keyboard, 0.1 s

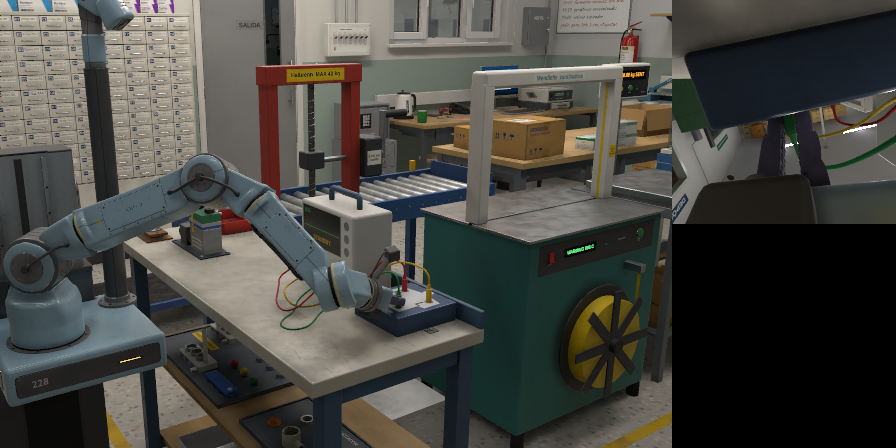R 124 527 1340, 66 40 64, -69 0 72, 10. Base. Camera 587, 0 26 97, 100 0 0

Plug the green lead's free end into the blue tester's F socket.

> x10
